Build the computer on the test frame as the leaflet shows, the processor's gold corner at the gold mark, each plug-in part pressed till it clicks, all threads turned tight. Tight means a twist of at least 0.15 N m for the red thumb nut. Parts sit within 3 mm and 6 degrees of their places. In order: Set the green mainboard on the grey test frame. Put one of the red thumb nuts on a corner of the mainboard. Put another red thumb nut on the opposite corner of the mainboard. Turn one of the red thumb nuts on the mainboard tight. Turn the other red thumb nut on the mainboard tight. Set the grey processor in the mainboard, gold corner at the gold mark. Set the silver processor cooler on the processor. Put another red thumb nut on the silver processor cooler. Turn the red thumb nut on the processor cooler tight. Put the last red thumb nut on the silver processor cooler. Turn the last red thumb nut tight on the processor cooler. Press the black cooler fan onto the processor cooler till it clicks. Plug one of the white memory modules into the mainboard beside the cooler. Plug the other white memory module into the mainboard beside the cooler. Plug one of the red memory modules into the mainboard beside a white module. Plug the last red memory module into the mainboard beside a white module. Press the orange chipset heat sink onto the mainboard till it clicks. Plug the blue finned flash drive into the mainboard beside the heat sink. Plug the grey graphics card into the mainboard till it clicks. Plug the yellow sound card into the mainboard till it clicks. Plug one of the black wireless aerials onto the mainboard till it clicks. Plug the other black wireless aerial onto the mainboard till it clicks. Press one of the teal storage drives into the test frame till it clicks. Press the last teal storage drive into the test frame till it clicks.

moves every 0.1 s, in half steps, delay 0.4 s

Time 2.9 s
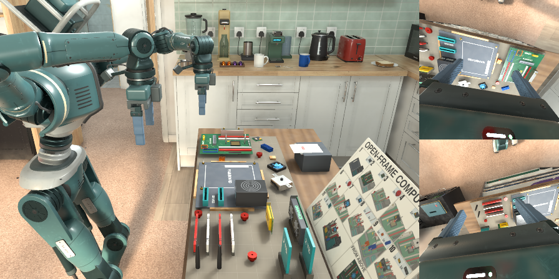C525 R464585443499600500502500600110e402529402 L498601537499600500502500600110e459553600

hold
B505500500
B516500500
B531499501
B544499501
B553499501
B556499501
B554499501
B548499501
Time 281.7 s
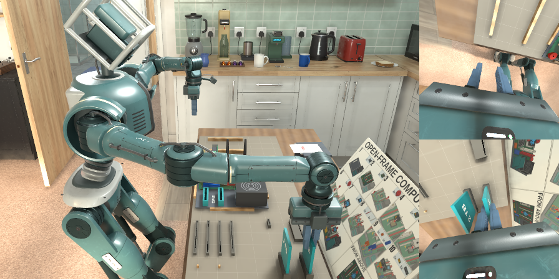C525 R565647413499600499600501499006e491592418 L487630602500600500499500400031e436589654

R499442503
R492410511
R482394526
R464398547e474452473
R448420567e466466464
R435450586e466482462
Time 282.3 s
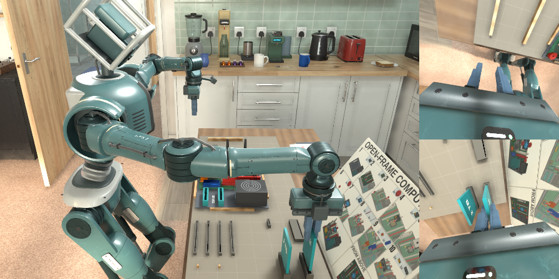C525 R565638413499600499600501499006e490589418 L487630602500600500499500400031e436589654

R430474597e466492466
R424488603
R424492603
R426494602504500503500
R424494603
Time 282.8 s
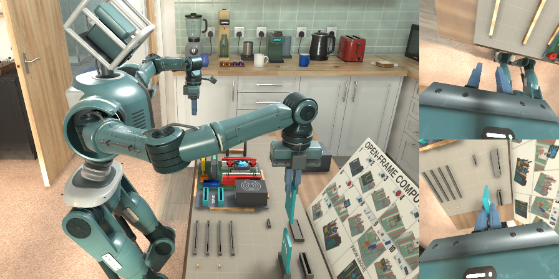C525 R552616430500600498600500500006e483579411 L487630602500600500499500400031e436589654

R425494605
R427496604
R428510598501500502500e520490523
R435526590e521492525
R448546572
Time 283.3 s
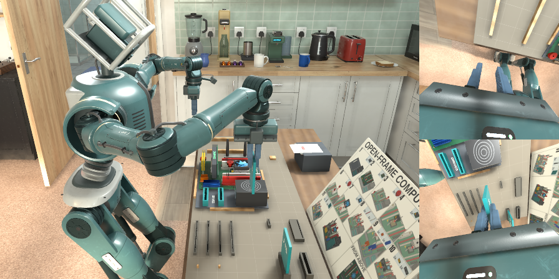C525 R532614458500600499600500500006e480578407 L487630602500600500499500400031e436589654

R464562551
R477568533
R489564517
R494552510
R498542505
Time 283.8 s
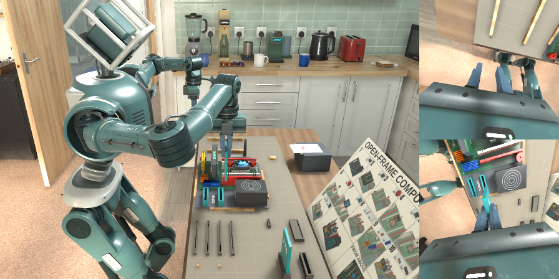C525 R515621481500600499600500500006e485576413 L487630602500600500499500400031e436589654

R498530501
R500518500
R500508500
hold
R500500500
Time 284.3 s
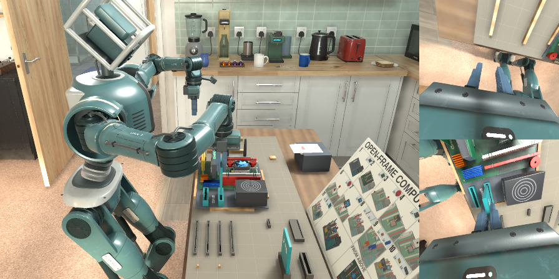C525 R513636485499600499600501500006e487584414 L487630602500600500499500400031e436589654

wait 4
R500502500
R502506499498500501500
R502510499
R502510499
R500510500
R500512500
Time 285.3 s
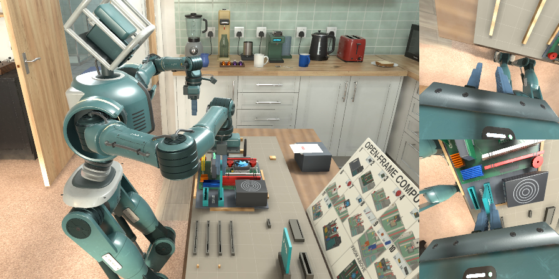C525 R513638485499600499600501500006e487585415 L487630602500600500499500400031e436589654

R500512500
R500510500
R500510500
R500510500
R500510500
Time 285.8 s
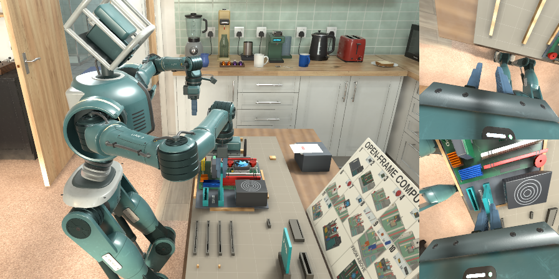C525 R513641485499600499600501500006e488586415 L487630602500600500499500400031e436589654

R500512500
R500512500
R500516500
R500520500
R500526500
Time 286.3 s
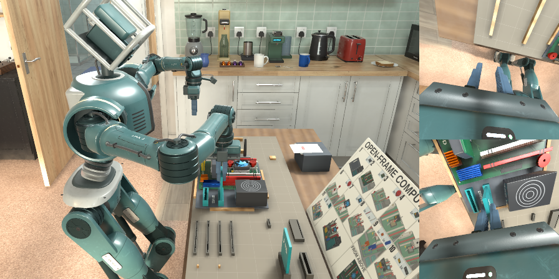C525 R513644485499600499600501500006e488588415 L487630602500600500499500400031e436589654

R500530500
R500536500
R500540500
R502502499
hold
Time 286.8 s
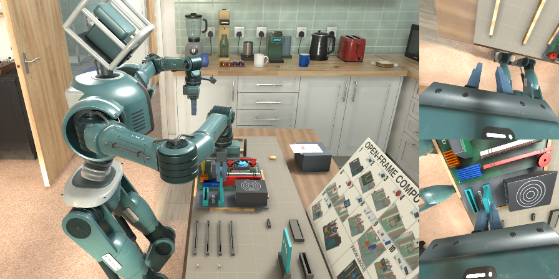C525 R513644485500600499600500500006e488588415 L486630602500600500499500400031e436589654

hold
hold
hold
hold
R500498500
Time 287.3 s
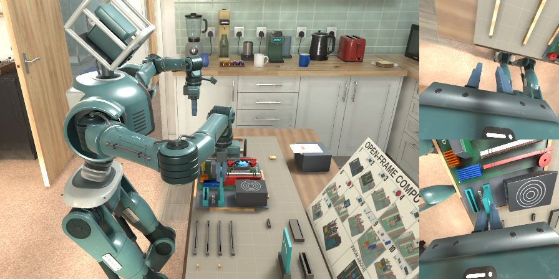C525 R513644485499600499600501500006e488588414 L487630602500600500499500400031e436589655

R500496500
hold
hold
R500500500500500500500
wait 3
R500500500500500500510
R500500500500500500509
hold
hold
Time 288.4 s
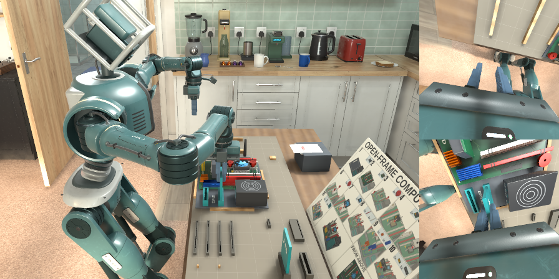C525 R513644485499600499600501500006e488588414 L487630602500600500499500400031e437589654

R500490500
R500464500
R507442487
R524434457
R541444425
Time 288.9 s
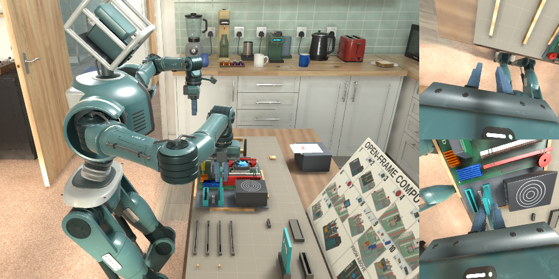C525 R513644485499600499600501500015e488588414 L487630602500600500499500400031e436589654

R552468403
R558488393500500500507
R560496390
R560500390
R559500390e479502482
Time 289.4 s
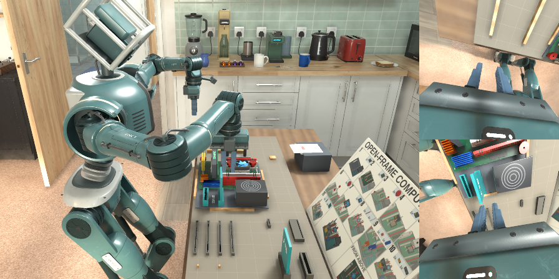C525 R519629473499600499600501500015e483583410 L487630602500600500499500400031e436589654

R557500391e484496488
R557500396
R555500404
R547506415499500498500
R539512426
